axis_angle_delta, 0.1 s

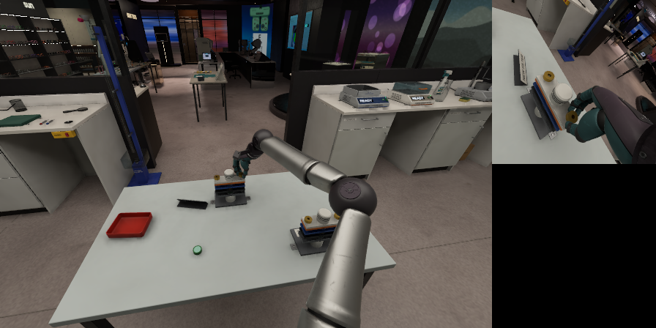R 725 -37 153, 0 -1 -100, 91 42 -1, 17, tips 16 32 124, 24 64 125, 5 63 124, -10 40 60, -21 39 54. Base. Camera 29 129 672, 81 -22 -54, -26 -97 0

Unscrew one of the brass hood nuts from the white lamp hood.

position: 0.1 -0.1 0.0; rotation: 0.06 -0.01 1.00 9.2; gripper: 0.3; thumb: 0.0 0.8 -0.2; index: -0.1 -0.4 -0.1; middle: 0.0 -0.4 -0.1; ring: 0.0 0.0 0.0; little: 0.0 0.0 -0.1
base: 0.0 0.0 0.0
